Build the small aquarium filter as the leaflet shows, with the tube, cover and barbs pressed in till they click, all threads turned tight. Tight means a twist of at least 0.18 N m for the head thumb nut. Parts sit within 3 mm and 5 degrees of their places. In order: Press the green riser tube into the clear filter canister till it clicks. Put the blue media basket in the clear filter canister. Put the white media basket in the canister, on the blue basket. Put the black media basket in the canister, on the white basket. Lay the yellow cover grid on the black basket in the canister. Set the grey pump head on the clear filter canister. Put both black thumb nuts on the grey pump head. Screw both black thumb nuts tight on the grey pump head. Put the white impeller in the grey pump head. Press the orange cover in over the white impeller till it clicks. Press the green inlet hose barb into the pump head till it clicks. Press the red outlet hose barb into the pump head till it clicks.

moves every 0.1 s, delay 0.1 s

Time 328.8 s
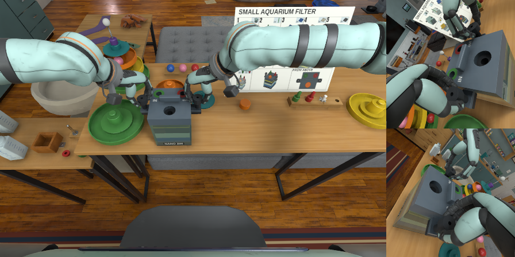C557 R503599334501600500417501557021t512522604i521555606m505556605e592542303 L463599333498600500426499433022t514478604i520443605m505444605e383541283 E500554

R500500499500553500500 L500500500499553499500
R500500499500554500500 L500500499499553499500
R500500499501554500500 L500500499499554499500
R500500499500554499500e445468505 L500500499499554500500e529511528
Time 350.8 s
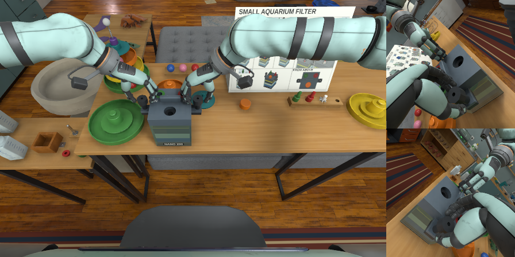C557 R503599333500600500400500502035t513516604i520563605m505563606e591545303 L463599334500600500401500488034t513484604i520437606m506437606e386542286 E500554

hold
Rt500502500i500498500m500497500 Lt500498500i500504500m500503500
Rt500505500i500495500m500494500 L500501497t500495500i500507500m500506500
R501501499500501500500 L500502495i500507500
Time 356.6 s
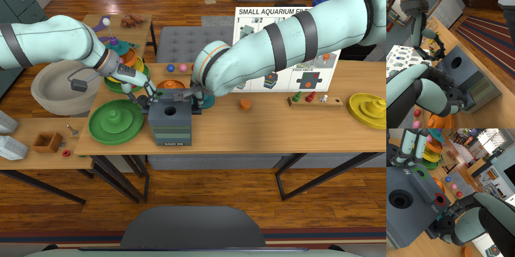C557 R503599333499600500491500600021t510524604i521556605m505558605e575526305 L464599333500600500401500488021t513477604i520445606m505443606e386542286 E500554

R502500499500527499500t505516495m500492497 Lt501485496m500510497
R502500499500527500500t508516495 Lt501484495i498510497m500511496
R502500498501525500500 Li499510497
R501500498501515500500
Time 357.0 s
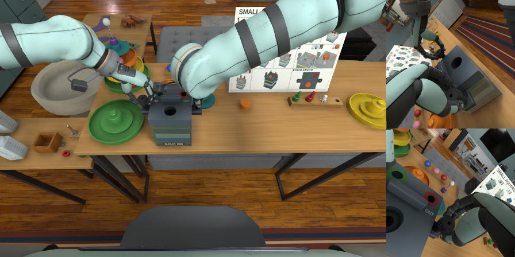C557 R503599333500600500530500595020t507524604i521556605m505557604e562520305 L464599333500600500401500488021t513477604i520445605m506443606e385542286 E500554

R500500499500505500500t511516495 Lt500489497i499507498m499507497
Lt501488497m499508497
Lt501486496i499508498m500509497
Rt510512497i498492498m500495499 Lt500491498i499505499m500505498
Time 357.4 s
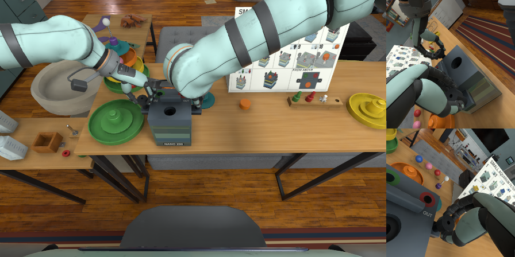C557 R503599333500600500534500594021t506523603i521557605m505557605e560520305 L464599333500600500401500488023t513479605i520445606m505443606e385542286 E500554

Rt503504499i499497499m500498499 Lt500497500i500501500m500502500
Rt500499500i500501500m500501500 Lt500501500i500499500m500499500
Rt500499500i500502500m500501500 Lt500501500i500499500m500499500
Rt501499500i500502500m500502500 Lt500501500i500498500m500498500
Rt501498500i500502500m500503500 Lt500502500i500498500m500498500
Rt502495500i500504500m500505500 Lt500505500i500494500m500495500
Rt505494501i499503500 Lt500504500
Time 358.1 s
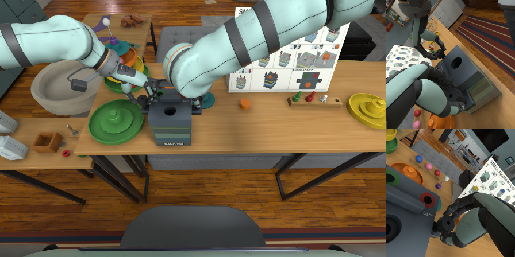C557 R503599333500600500534500594026t506521604i521559605m505560605e560520305 L464599333500600500401500488027t513480605i520442606m505440606e386542286 E500554

Rt505496501m500502500 Lm500498500
Rm500499501
Rt502500500
Rm500499500
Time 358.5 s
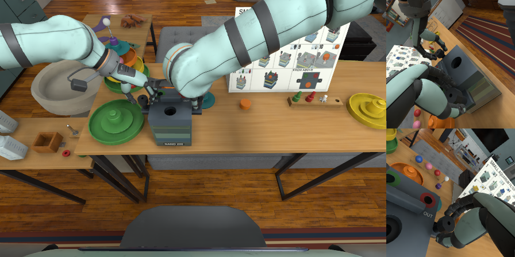C557 R503599333500600500534500594033t512517604i520562605m505562605e560520305 L464599333500600500401500488034t513484605i520437606m505437606e386542286 E500554

Rt501500500
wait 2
R501490499t501498500i500502500m500502500 L501488499t500502500i500499500m500499500
R503477499500499500500 L500474499500497500500
R508468498500494500500 L495466498500488500500
R515464498500489500500t500499500 L490465498500479500500
